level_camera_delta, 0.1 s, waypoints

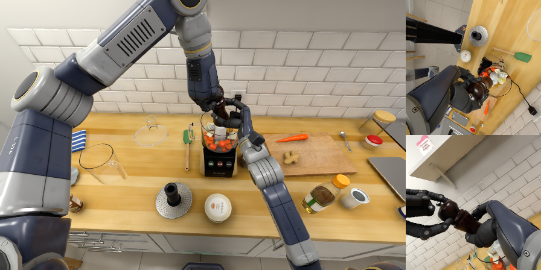R 53 323 425, -78 7 62, 56 -34 76, 35, tips 15 21 124, 23 71 125, 6 71 125, -10 43 56, -22 42 51. L 28 252 406, 49 67 55, 26 -72 64, 41, tips 16 -17 124, 24 -72 125, 6 -74 125, -10 -43 56, -22 -42 51. Base. Head 2 46. Camera 656, 0 72 69, 100 0 0

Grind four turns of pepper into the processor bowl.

R500500500500500500485t504522494i499489497m500491497r500500500l501499501 L500500500500500500485t499478496i499510498m500510497r501501501l501501501 B500500500 E504498
